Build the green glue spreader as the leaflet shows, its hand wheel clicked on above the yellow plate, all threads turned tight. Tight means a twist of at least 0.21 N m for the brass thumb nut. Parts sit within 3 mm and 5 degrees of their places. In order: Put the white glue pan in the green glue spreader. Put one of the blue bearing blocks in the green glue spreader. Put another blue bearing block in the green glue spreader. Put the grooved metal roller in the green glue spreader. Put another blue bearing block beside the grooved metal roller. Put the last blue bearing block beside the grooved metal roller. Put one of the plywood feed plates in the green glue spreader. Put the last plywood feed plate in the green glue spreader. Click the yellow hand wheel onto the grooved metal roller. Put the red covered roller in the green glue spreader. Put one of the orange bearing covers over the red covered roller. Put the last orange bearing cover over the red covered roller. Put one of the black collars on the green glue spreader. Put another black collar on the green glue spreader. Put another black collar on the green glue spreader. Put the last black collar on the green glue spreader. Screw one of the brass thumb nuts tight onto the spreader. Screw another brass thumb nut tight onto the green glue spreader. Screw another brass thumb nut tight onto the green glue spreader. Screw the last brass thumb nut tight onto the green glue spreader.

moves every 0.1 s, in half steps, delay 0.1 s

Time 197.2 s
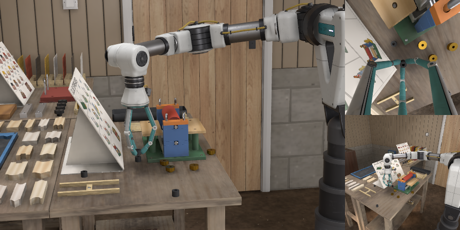C514 R473632679500600500564500424014t500488699i513508699m489507699e526554751

R526402517500414500500t500506498i490493496m510496496
R541414528500412500500
R553424539502414499500
R564434548502414499500e524466570
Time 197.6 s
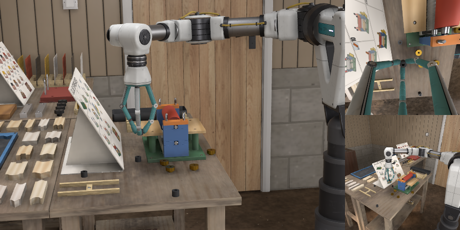C514 R477617682500600500592500461014t500488699i514507699m489507699e528548757

R573442556502414499500
R576448556500416500500
R576456556502422499500t500507498i488494496
R564464548502434499500
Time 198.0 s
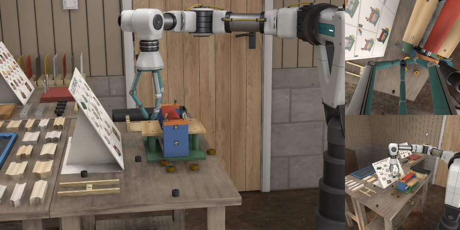C514 R487609690499600500600501505014t500488699i514507699m489507699e533544769

R551474537502448499500i487494495m510495496
R535490522502464499500t500508498i487493495m511495496
R522502513502478499500
R512508505t500508497
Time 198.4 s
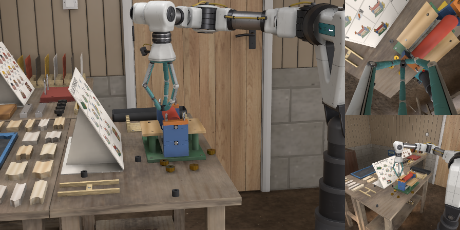C514 R495605696499600500595501533014t500488699i513508699m489507699e536543775

Rm512494496
Ri486492495
hold
Rt500508497i486492494m513494495
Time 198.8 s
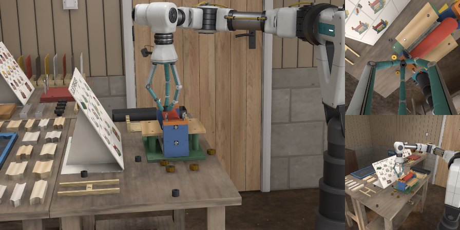C514 R496606697500600500593500536014t500488699i513508699m489507699e536543775

Rt500509497
Ri485492494
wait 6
R503498497498500501500
R505500496
R505502496
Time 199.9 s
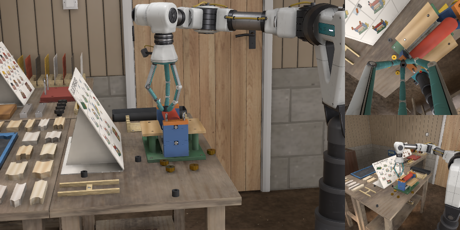C514 R496606697500600500594500535014t500488699i513508699m489507699e536543775

R505506496
R503510497
R503512497
R502512499
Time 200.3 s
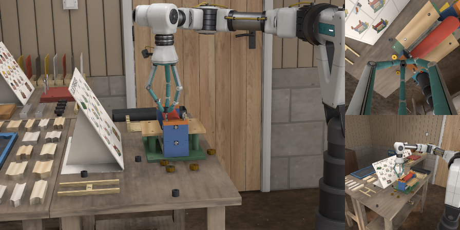C514 R496608696500600500594500535014t500488699i513508699m489507699e536544776

R503512497
R503512497
R503512497
R502512499
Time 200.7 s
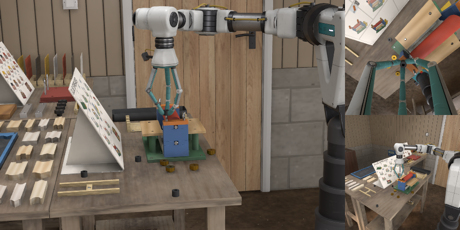C514 R496610696500600500594500535014t500488699i513508699m489507699e536545776

R502512499
R502512499
R503512497
R503512497
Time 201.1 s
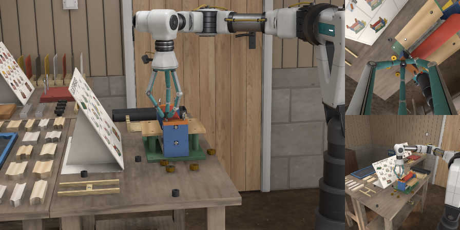C514 R496612696500600500594500535014t500488699i513508699m489507699e536546776

R503512497
R503512497t501508498i485491494m514494495
hold
R502498499
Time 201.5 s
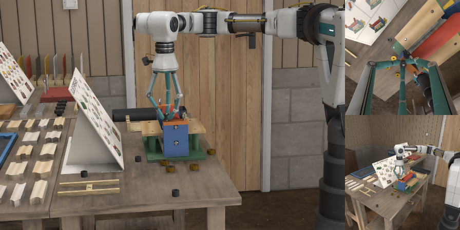C514 R496613696499600500594501535013t500488699i513507699m490507699e536547776

hold
hold
hold
hold
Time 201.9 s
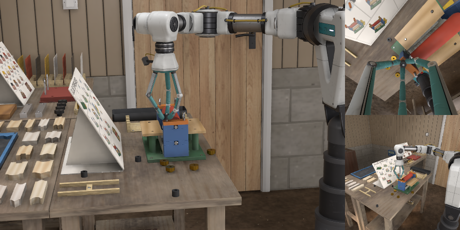C514 R496613696500600500594500535013t500488699i513507699m489507699e536547776

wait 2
R503500497t501508497i485492494m513495495
hold
R504500499
R503500500
R501500502
R500500500
